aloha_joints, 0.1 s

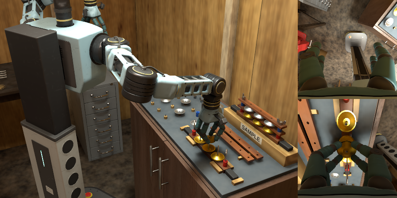R joints 87 131 -104 115 -95 74 14, 186 -569 96, 0 0 -100, -86 50 0, 19, tips 19 -19 131, 19 15 131, -19 16 130, -19 -19 131. L joints 113 54 -85 121 -66 103 -19, 362 172 332, 0 0 -100, 0 -100 0, 112, tips 19 66 131, 19 -66 131, -19 -66 131, -19 66 131. Torso joints 712. Base. Camera -776 -1010 831, 70 53 -48, 59 -81 -2
[1.966, 0.942, -1.476, 2.114, -1.148, 1.797, -0.339, 1.00, 0.019, 0.066, 0.131, 0.019, -0.066, 0.131, -0.019, -0.066, 0.131, -0.019, 0.066, 0.131, 1.524, 2.285, -1.820, 2.000, -1.665, 1.297, 0.251, 0.17, 0.019, -0.019, 0.131, 0.019, 0.015, 0.131, -0.019, 0.016, 0.130, -0.019, -0.019, 0.131, 0.712, 0.000, 0.000, 0.000]

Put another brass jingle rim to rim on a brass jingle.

[1.968, 0.940, -1.475, 2.111, -1.146, 1.799, -0.339, 1.00, 0.019, 0.066, 0.131, 0.019, -0.066, 0.131, -0.019, -0.066, 0.131, -0.019, 0.066, 0.131, 1.533, 2.271, -1.870, 1.984, -1.685, 1.258, 0.255, 0.03, 0.018, -0.012, 0.128, 0.019, 0.001, 0.125, -0.019, 0.004, 0.126, -0.019, -0.007, 0.126, 0.711, 0.000, 0.000, 0.000]
